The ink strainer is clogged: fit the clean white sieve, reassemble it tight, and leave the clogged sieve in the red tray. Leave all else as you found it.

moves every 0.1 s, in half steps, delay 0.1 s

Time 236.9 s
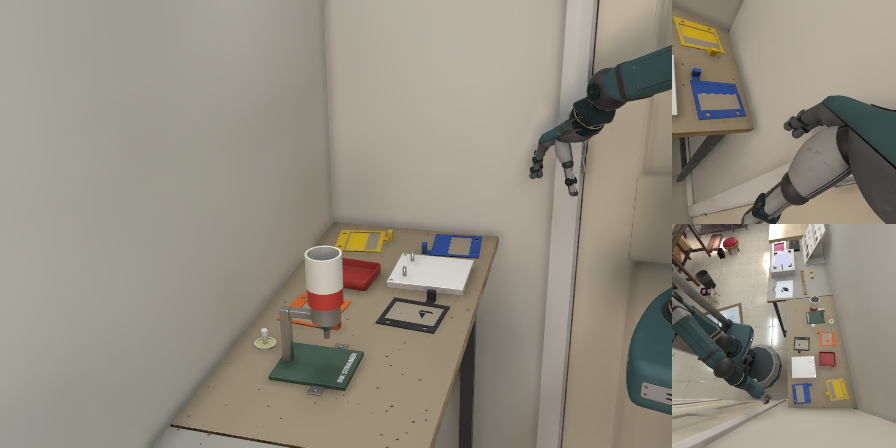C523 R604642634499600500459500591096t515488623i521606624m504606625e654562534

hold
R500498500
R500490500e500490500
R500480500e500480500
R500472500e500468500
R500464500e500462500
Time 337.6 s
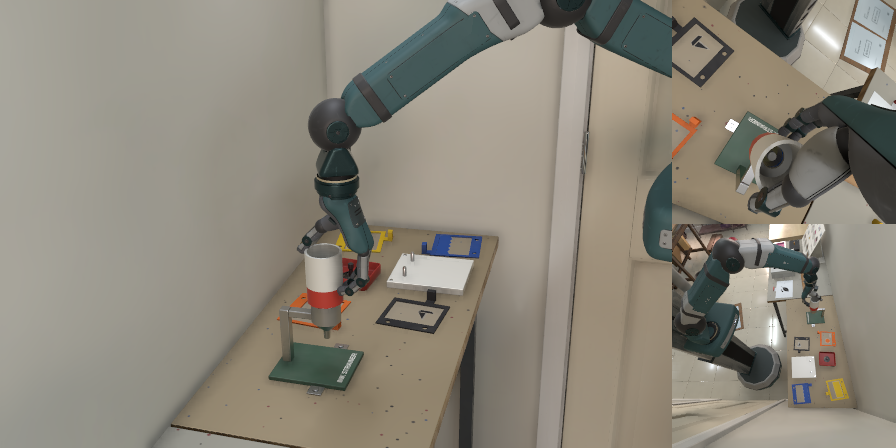C523 R491638539447580530569560461074t516503625i524592626m507592626e575538540

R494502489500598500500
R490502491500608500500t501510500
R488502492500614500500
R487502494500618500500m499497500
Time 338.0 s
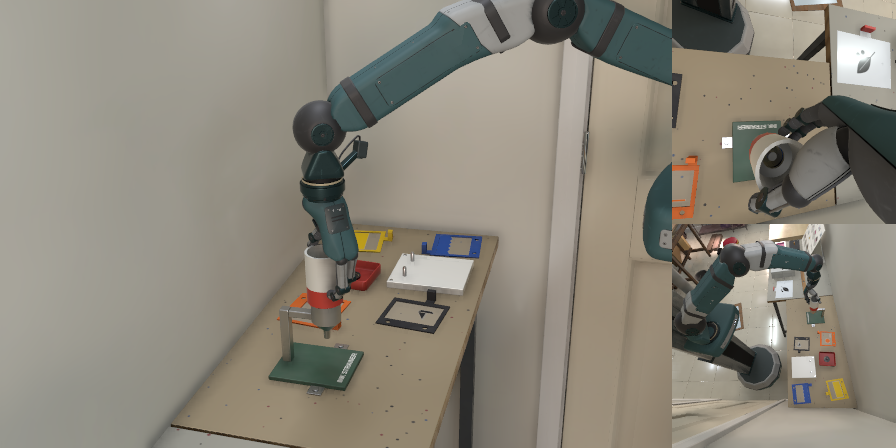C523 R491638539476580555532560427074t516503625i524592626m507592626e572545539

R486502498500620502500i499497500
R486502500500620502500
R487502504500620502500m500498500
R487502506500620500500
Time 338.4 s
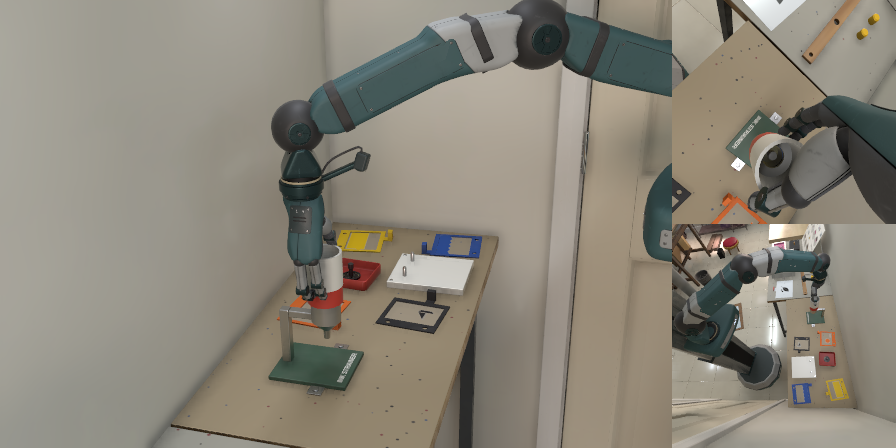C523 R491638539520580557474560425074t517503625i524592626m506592625e568553541

R489502510500622500500
R492502512500622500500
R494502513500622500500
R496502515500622500500
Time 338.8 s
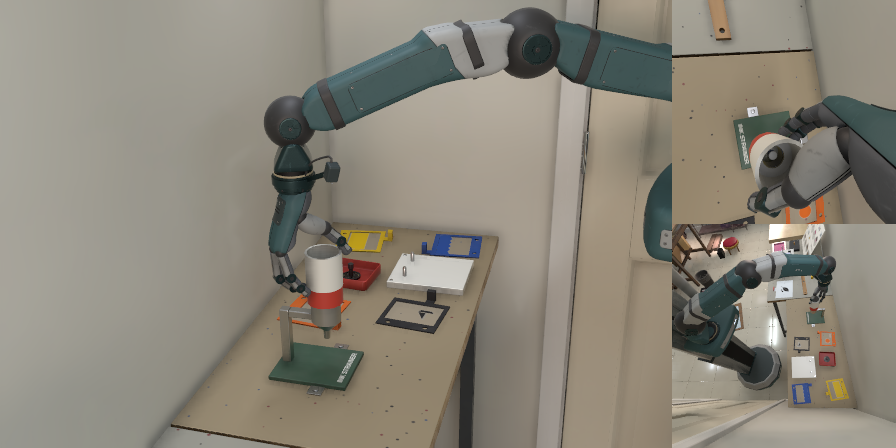C523 R490639539558580515423560480074t517503625i524592626m506592625e567556545

R500500514500620500500
R503500516500620500500
R507502515500618500500t500513500i499494500m500495499
R508502513500618500500
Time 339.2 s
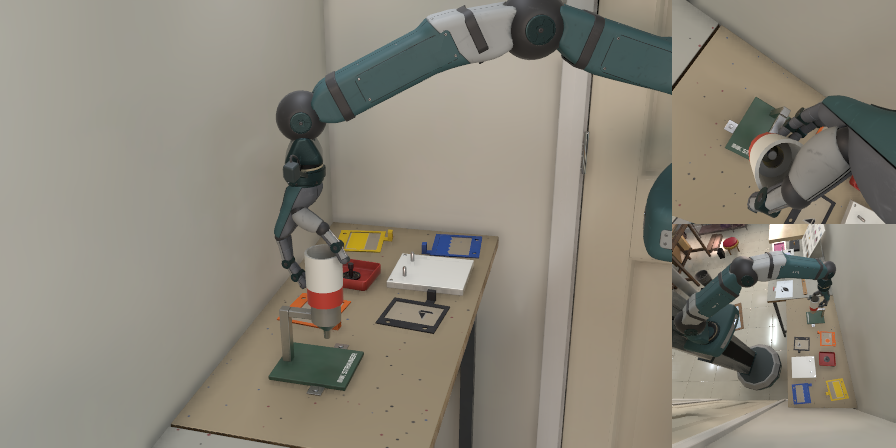C523 R490639539549580465435560546074t517503625i524592626m506592625e569549548

R510502511500616498500
R512500508500614498500m500496500
R513500504500612498500
R512500502500612498500
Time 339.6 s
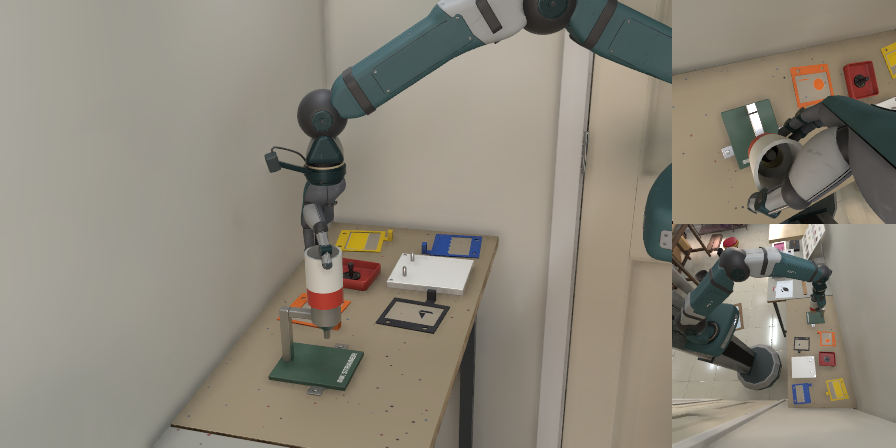C523 R491639540506580440491560579073t517502625i523590626m506590625e574541549

R512500500500608500500
R512500498500602500500
R510500498500586500500
R508502499500560498500
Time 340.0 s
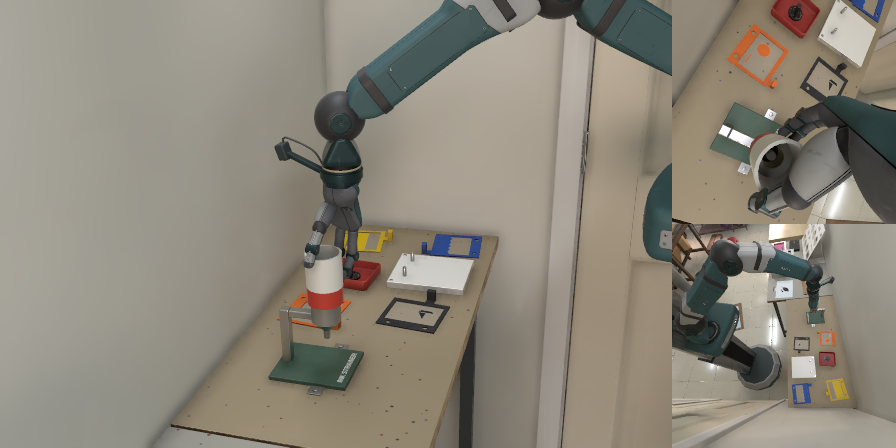C523 R491639540463580453549560563073t516503625i523590626m506591625e577536546

R506500501500534500500
R505500503500516500500
hold
hold
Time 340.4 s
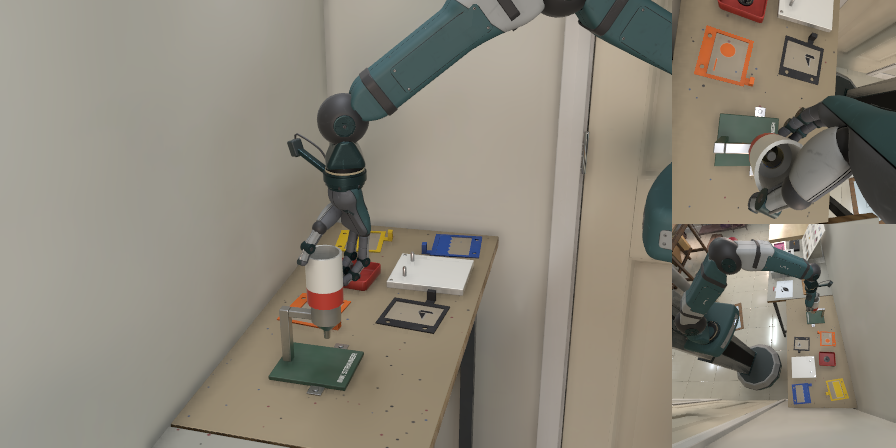C523 R491639540451580465565560546073t516503625i523590626m506590625e577535545

Rt500510500i500497500m500497500
Rt500503500i500499500m500499500
Rt500499500i500501500m500501500
Rt500497500i500503500m500504500
R502500502t500497500i500505500m500505500
Ri500503500
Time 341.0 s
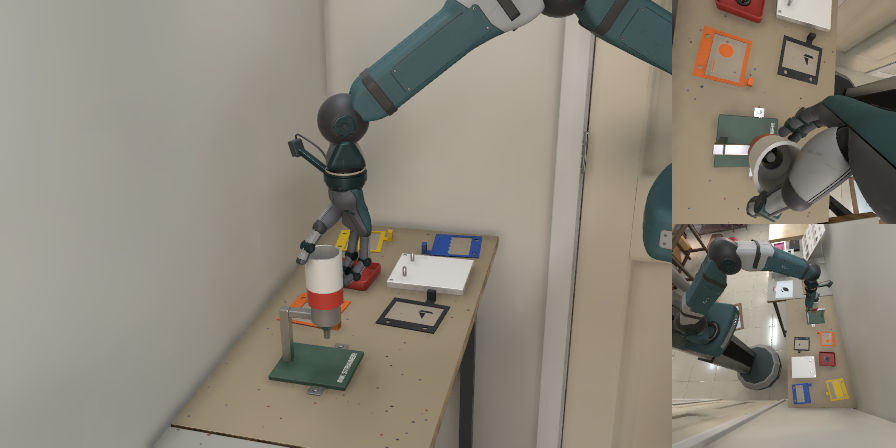C523 R492639540451580465566560546077t516499624i524592626m506592625e577535545

hold
hold
R500500500500498500500t500498500i500502500m500503500
R500498502500486500500i500503500
R499498504500470500500
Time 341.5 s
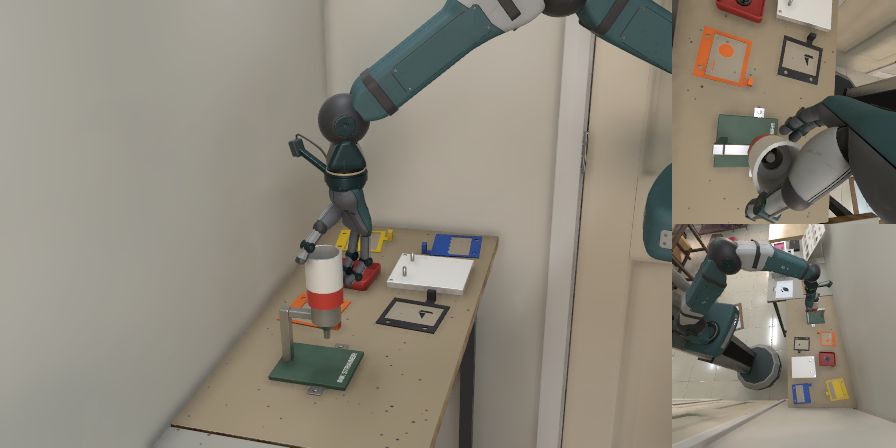C523 R492639540451580465565560547085t516496624i524596626m506597625e577535545

R495498505500444500500t499500500
R493498505500422500500i500501500
R491498506500408500500
R489498504500400500500
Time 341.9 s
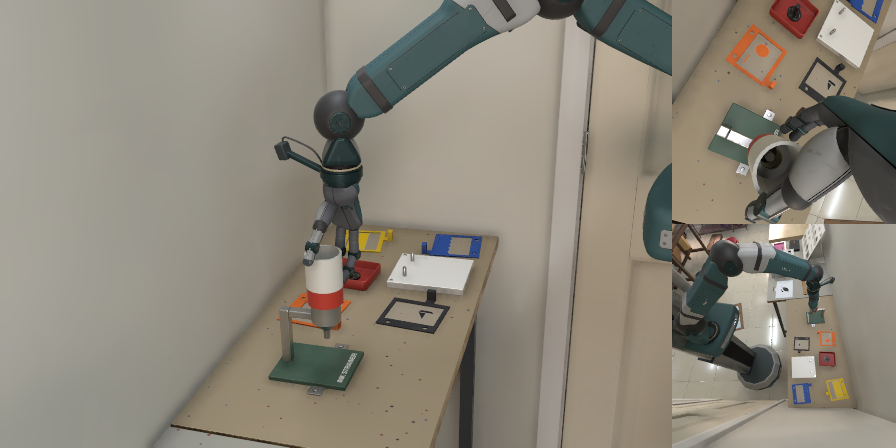C523 R491639540468580449543560567087t515495624i524598626m506598625e576536547

R488500502500398500500
R488500500500396502500
R489500498500394502500
R489498496500394500500
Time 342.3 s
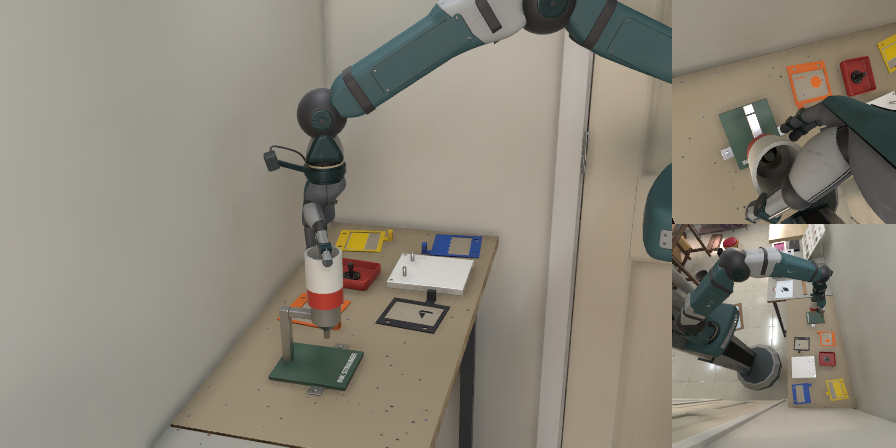C523 R490639540516580442478560577088t515496624i524599626m506598625e573542549

R491500493500392500500
R492500489500392500500
R494500489500390500500
R496500489500388500500
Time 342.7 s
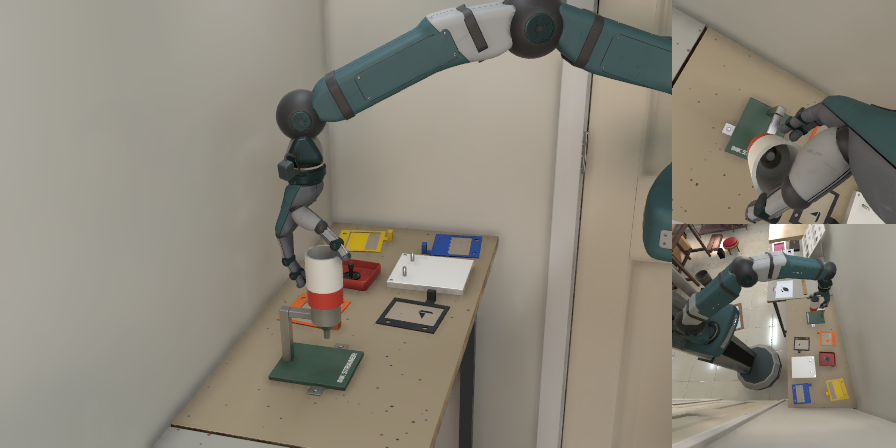C523 R490638540553580471430560538088t515496624i524599626m506598625e569550548

R500500488500388500500
R502500488500388500500
R504500487500388500500
R506500489500388500500
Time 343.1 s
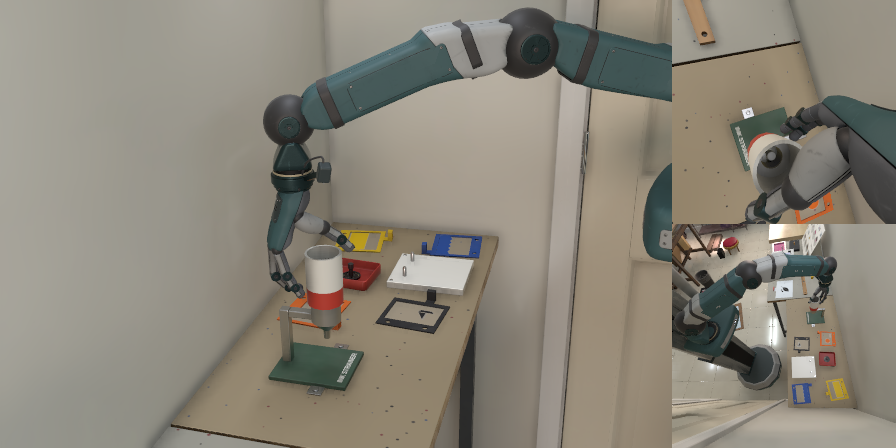C523 R490639539557580519424560474088t515496624i524599626m506598625e567556545

R509500490500388500500
R511500492500388500500
R513498496500388500500
R514500498500388500500t500502500i500497499m500498500
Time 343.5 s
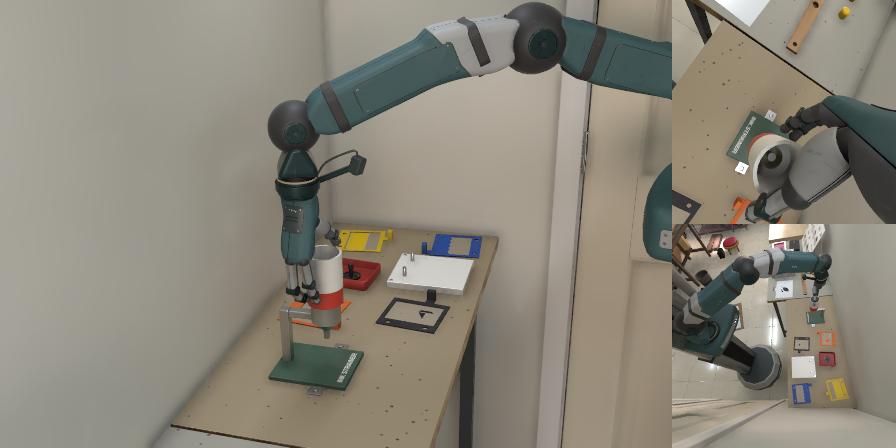C523 R490639538530580552460560431088t515496624i524599626m506598625e568554541

R512500500500394500500t500506501i500499500m500497500
R511502502500404500500t500502500i500498500m500498500
R509502503500426500500
R506500501500452500500t500505500i500494500m500494500
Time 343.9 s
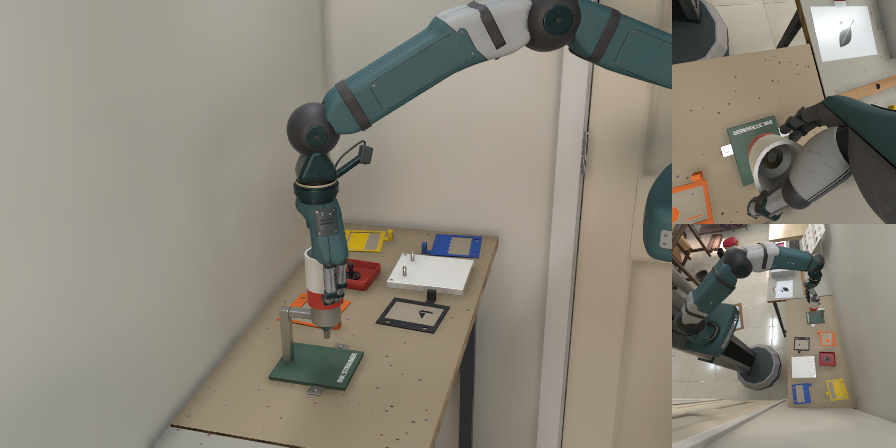C523 R491639538480580557525560424082t515499625i524596626m506596625e571546539

R502500500500478500500t500512500i500489500m500488500
R500500500t500505500i500489500m500488500
R500500500500500498500t500498500i500495500m500500501
Rt500509501i500499500m500497500
